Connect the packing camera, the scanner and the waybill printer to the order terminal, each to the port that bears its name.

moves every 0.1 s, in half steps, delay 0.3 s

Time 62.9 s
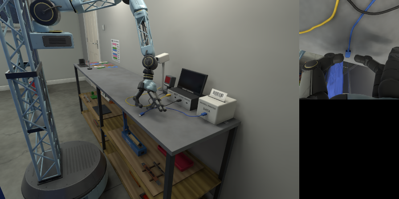C523 R493612481489593465587492451028t500473658i530622659m500524660r470625657e467447553

R499520497
R500516500
hold
R502504501
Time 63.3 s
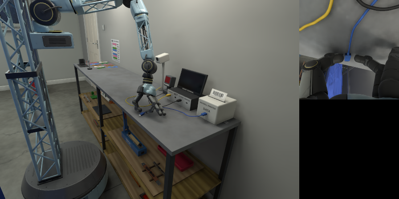C523 R492618479489593464588492452028t500473658i530622659m500524660r470625657e469453551

Rt500499501
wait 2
Rt500502501i500502498m500497500
Rt500504501m500495500
hold
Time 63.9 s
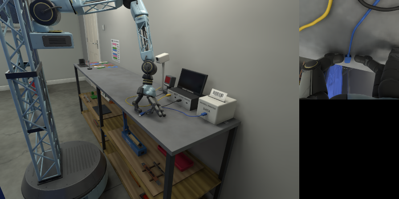C523 R492618479489593465588493452027t500474657i530622659m500524660r470625657e470453551

Rt500504501i500503497m500495500
Rm500495500
Rt500502501m500495500
Rt500503501m500495500
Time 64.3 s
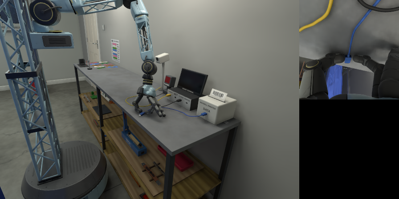C523 R492618480489593465588493452019t500477657i530621660m500519660r470625657e470453551

Rt500499501m500499500
Rt500504498i500502498m500492495r500497502
Rt500509495i500498501m500483490r500494505
Rt500514493i500494504m500478486r500493506
R500502500500500500500t500513493i500492506r500492506
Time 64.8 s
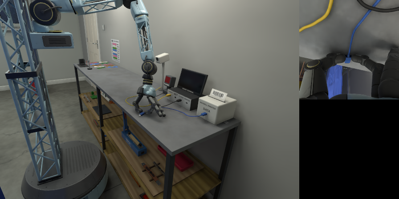C523 R492618480489593465588492452014t500478657i530621661m500516660r470624658e470453551

R500496500t500515493i500492506m500478488r500492506
R498482499501498503500t500515492i500493506r500492506
R503458499501490503500i500494505m500478487r500492505
R514434496499476502500i500497502r500492505
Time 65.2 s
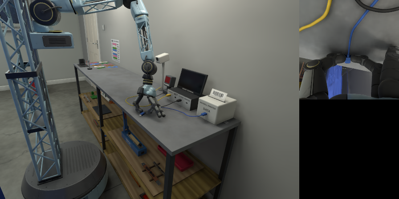C523 R493618479490593464588491452011t500479657i530615665m500514659r470615665e469453551

R527426493500460500500t500512494i500498501m500482490r500492505
R540434491500444500500r500492505
R546452487499434502500t500513493m500480488r500492505
R547474486499430502500t500515491m500478486r500494503
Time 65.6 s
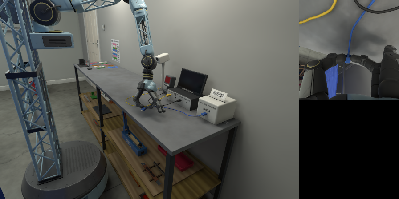C523 R496606479496593463594492468011t500480658i530607671m500514660r470606671e466441550

R547490490500430500500r500497501
R549496491500430500500t500516491m500476486
R547500495500430500500r500498500
R548504500501430498500r500497501
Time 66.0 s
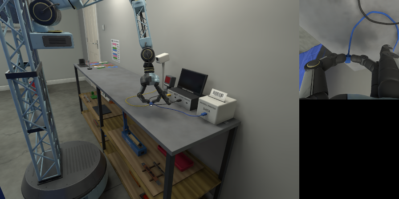C523 R506600476513593465598493518011t500480658i530603673m500514660r470598675e465432540

R547504506503430499500
R547506511502430501500
R547506515501430498500
R545508519501430498500
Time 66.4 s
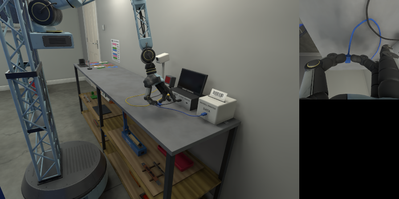C523 R515600476526593474580494559010t500480658i530603674m500514660r470595676e465430528

R542506519503434499500
R537506516502442501500
R533506514501448498500
R530506515501454498500
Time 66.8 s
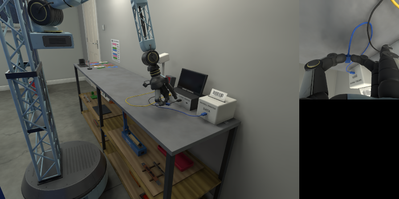C523 R525602480535593490540495591010t500480658i530603674m500514660r470595676e464429509

R527504513503460499500
R526502508503462499500
R526504508502462501500e462550365
R528504511500460500500
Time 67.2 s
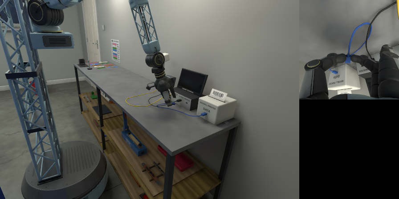C523 R533603484536593505500495600010t500480658i530603674m500514660r470595676e460434481

R530506515503456499500
R535508515503454499500e458596384
R540510514503454499500e469604413
R540514523501458498500e483600444
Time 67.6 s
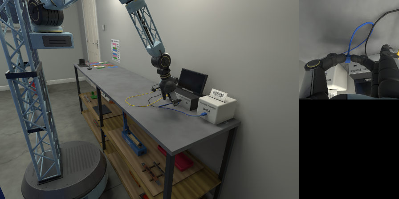C523 R539604487532594515470495595010t500480658i530603674m500514660r470595676e452446455

R532520521501472498500e499572478
R524518514501488498500e510540503
R513512510501496498500m500477486e509518508
Rt500513493i500504497m500482490r500498501
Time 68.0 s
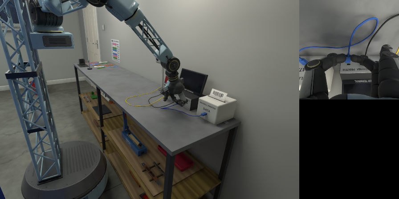C523 R547607491526593524444494583010t500480658i530603674m500514660r470595676e448465443

R500498500t500509495i500503498m500487493r500496502
Rt500508496m500489495r500498501
Ri500505497
Rm500489494r500504498
